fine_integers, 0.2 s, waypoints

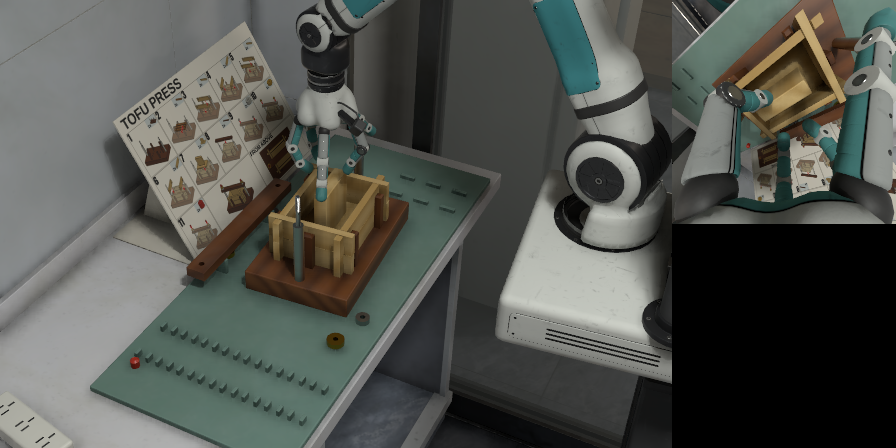R 531 -121 973, -3 1 -100, 100 -4 -3, 51, tips 0 -34 146, 107 -35 134, 19 27 147, -20 27 147, -108 -35 134. Base. Camera 10 1234 1960, 28 -74 -61, -94 -35 0
53110,-12122,97260,-22523,-21538,189,5143,0,-3443,14638,10746,-3485,13412,1933,2706,14650,-1982,2696,14655,-10751,-3475,13414,0,0,0

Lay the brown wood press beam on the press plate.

55339,-11591,100758,-22674,-21377,195,5183,0,-3433,14637,11092,-3613,13108,1977,2752,14653,-2007,2756,14635,-11105,-3609,13123,-10,-19,0
